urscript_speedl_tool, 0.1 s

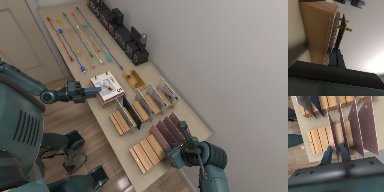R 178 562 115, -20 94 27, 83 1 56, 26. L -135 596 380, 97 -1 25, -3 -100 4, 1. Base. Camera 665, 12 85 52, 99 -14 0

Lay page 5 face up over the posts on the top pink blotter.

speedl(in_tool([-0.009, 0.000, 0.002, 0.00, 0.00, 0.00]), a=5) # right
rq_move(195) # right
speedl(in_tool([-0.001, -0.007, 0.000, 0.00, 0.00, 0.00]), a=5) # left
rq_move(255) # left
set_base([0.000, 0.000, 0.00])
